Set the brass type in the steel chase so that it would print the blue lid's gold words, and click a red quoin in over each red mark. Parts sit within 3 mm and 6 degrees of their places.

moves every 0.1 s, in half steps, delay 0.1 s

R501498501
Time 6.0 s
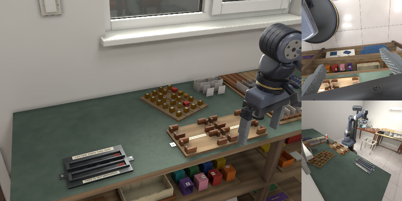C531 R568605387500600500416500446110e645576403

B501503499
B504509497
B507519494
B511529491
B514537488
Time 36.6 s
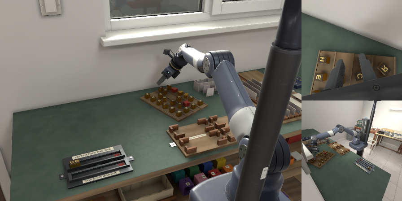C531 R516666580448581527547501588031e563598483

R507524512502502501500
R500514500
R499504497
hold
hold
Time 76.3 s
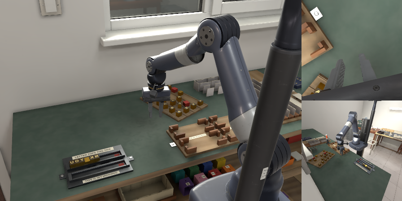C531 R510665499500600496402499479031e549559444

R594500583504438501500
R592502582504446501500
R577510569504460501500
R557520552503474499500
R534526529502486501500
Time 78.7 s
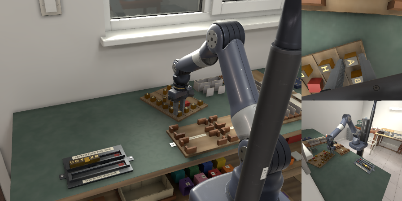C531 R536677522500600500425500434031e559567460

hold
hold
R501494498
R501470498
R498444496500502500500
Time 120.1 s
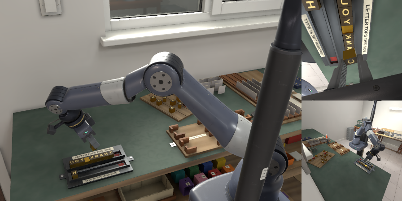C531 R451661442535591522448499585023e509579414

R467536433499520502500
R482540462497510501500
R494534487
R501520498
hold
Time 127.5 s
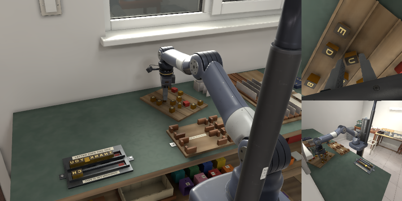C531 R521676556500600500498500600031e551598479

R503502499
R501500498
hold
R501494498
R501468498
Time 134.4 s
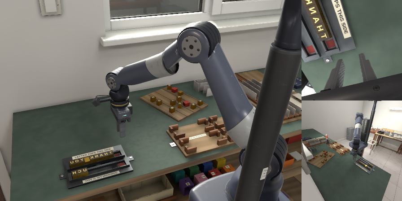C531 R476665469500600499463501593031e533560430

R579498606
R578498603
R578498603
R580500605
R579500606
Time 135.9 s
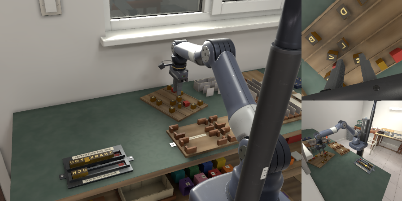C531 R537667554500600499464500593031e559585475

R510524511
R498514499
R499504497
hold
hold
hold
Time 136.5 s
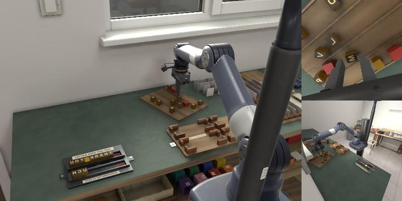C531 R539671557500600500464500593031e560591479

hold
R499498497
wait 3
R501508498500498500500
R501518498
R502524497
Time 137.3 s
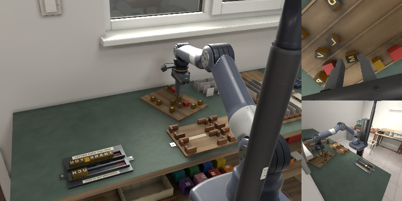C531 R539672557500600500464500593031e560591479

R501522498
R501516498
R501510498500500500469
hold
hold
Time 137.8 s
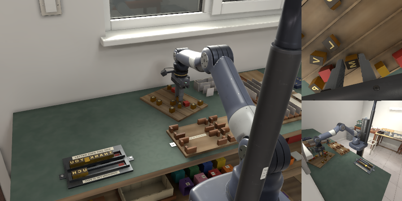C531 R539677557500600500464500593026e560593479

hold
R500494500
R500470500
R499442494500498500500
R486430477500490500500
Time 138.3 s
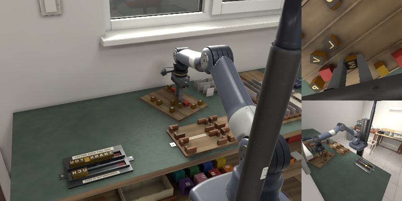C531 R539675557500600500464500593023e560592479

R470434454500480500500
R449454428500466500500
R436480408500454500500
R429494396500442500500
R429496396500434500500
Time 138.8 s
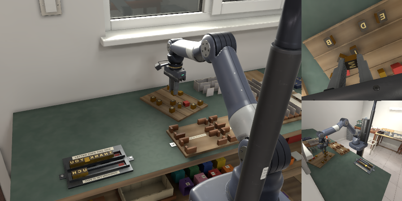C531 R529662542500600500442500581023e556576468

R431496398500430500500
R431498398497424501500
R435498402497422501500
R435498405499422502500
R437498406500422500500
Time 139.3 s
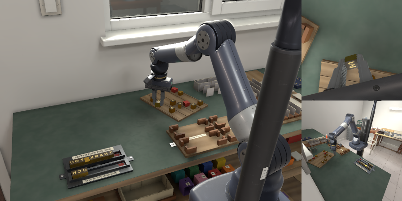C531 R509662514500600500403500525023e549564452

R437498409500422500500
R439496410499422502500
R439496410499422502500
R439498410500422500500
R439500410498424499500
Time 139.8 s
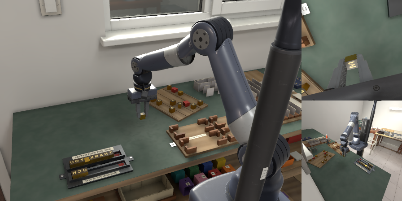C531 R492662490500600500412500453023e543559439

R439498410498422499500
R437496406499422502500
R435496402499422502500
R432498399500424500500
R431500398500428500500
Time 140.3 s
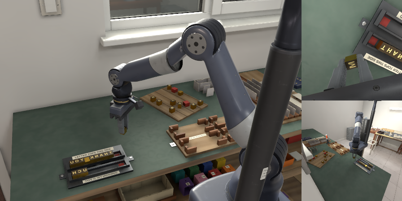C531 R475662464501600499467500406023e535558428

R430498399499432502500
R431500400497440501500
R435506402500448500500
R449522424500464500500
R466536447499478502500
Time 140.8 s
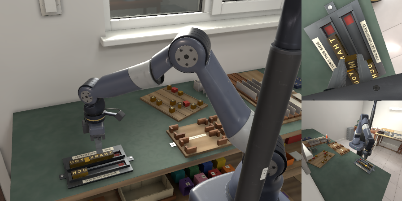C531 R455663436502600500527500404023e525562416

R483538475499490502500
R495528492
R502514501
hold
R502500501500500500500
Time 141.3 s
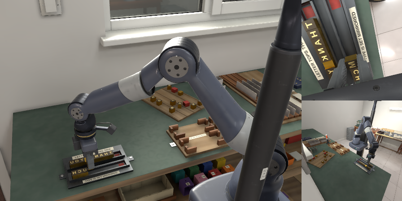C531 R450671429501600500537499407023e519567414

hold
hold
R503502499
R503506499
R503510499501500503500
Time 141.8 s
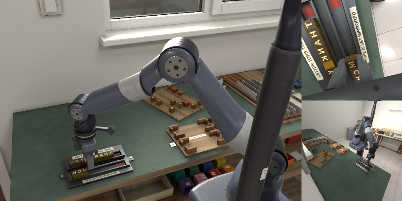C531 R450672429501600500537499407023e519567414

R503510499
R503508499
R502508501
R502510501
R502510501
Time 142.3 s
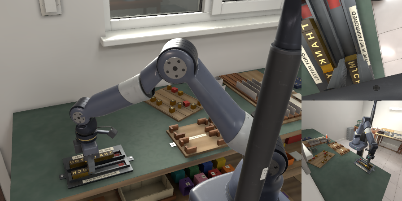C531 R450675429500600500537500407023e518568414

R503508499
R501508498
R498508499
R498504499
R498500499
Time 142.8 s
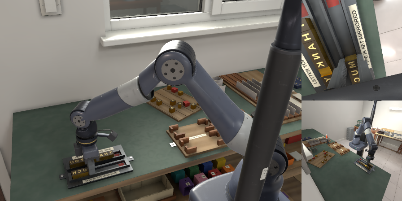C531 R450678429500600500537500407023e517569414

hold
R501498498502500501510
R501498498502500501508
hold
hold
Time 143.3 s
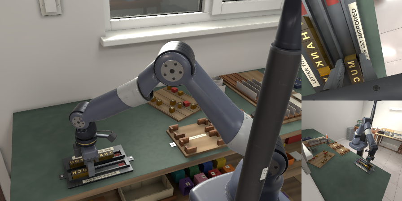C531 R450678429500600501537501407032e516570414

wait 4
R502498501
hold
hold
hold
R502482501
R505464503
R518444524499502502500
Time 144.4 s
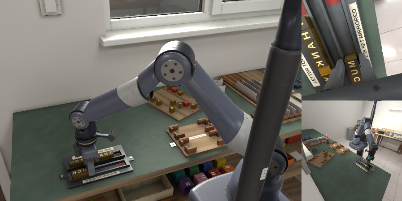C531 R450677429500600501537501407031e517569414

R533438548499506502500
R552456577499514502500
R565482598499518502500
R572494609499520502500
R573498607499522502500
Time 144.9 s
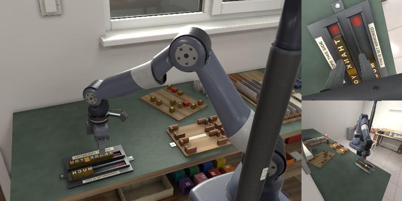C531 R460665445498600500529500404031e528561420

R573498607501526503500
R575498609501528503500
R573500607501530503500
R572500606501530503500
R573498607502530504500
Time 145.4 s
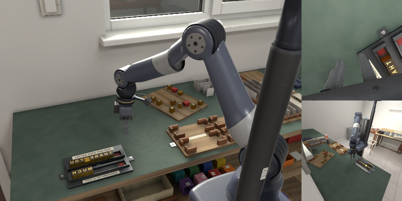C531 R480665475495600499504500400031e538559433

R573498607502532504500
R573498607502534504500
R573500607502532504500
R573498607502532504500
R573498607502532504500
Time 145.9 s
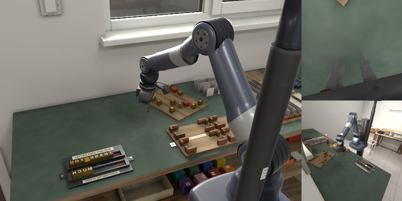C531 R499665504492600502474500403031e546562446

R572498606502532504500
R573500605502532504500
R574500606503530502500
R572498606503528502500
R572498606503526502500
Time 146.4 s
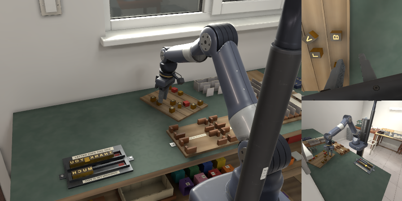C531 R518665534490599506447500415031e555570461

R574498606503524502500
R573500605503522502500
R569502600502520501500
R557510585502514501500
R546520566502510501500
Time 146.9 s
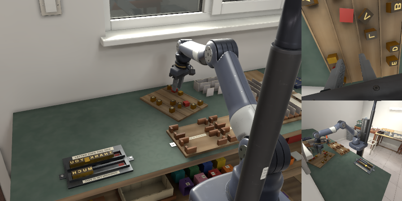C531 R538665564490599510429500429031e563588478

R525524535
R507524512
R500514500503500499500
hold
hold
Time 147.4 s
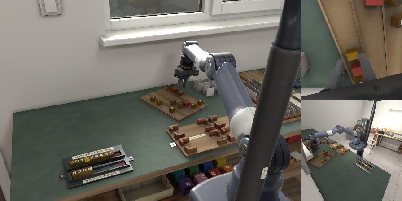C531 R544672573490599511426500433031e565601484

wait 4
R499498497
hold
hold
hold
R501506498
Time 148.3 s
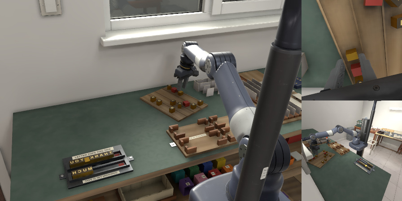C531 R543671573490599511426500433031e565600484

R499514497500502500500
R499520497
R501520498502502501500
R501516498
R500506500500500500469
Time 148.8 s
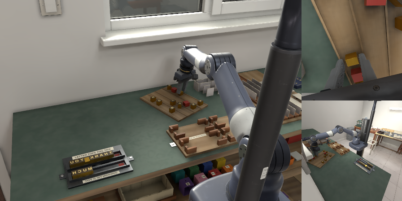C531 R543676573490599512425500434031e565601484

hold
R501500498
hold
R501494498
R501470498
